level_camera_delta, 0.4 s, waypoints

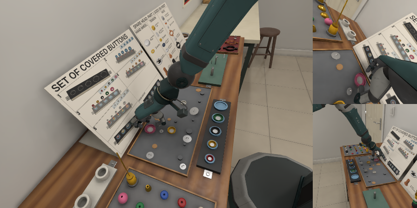R -77 450 364, -2 100 7, -100 -2 -5, 29, tips 16 17 107, 16 77 108, 7 44 74. Camera 474, -8 68 73, 99 12 0

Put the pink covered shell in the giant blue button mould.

R500516500499501500500t500500500i500500500m500500500
